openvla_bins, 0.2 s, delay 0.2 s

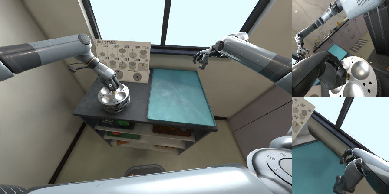R 347 -210 655, -17 65 74, -15 -76 63, 22, tips 17 20 107, 26 73 109, 6 43 74, -13 40 67. L -196 -53 559, 9 67 74, -94 -18 28, 22, tips 17 -28 123, 26 -69 124, 6 -64 124, -14 -43 56. Base. Head -5 50. Camera 545, 0 -64 -77

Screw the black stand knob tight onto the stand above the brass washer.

128 128 128 128 128 128 59 128 128 128 128 128 128 128 128 128 128 128 128 129 128 128 128 156 162 19 128 128 128 128 128 128 128 128 128 128 128 128 128 128 128 128 128
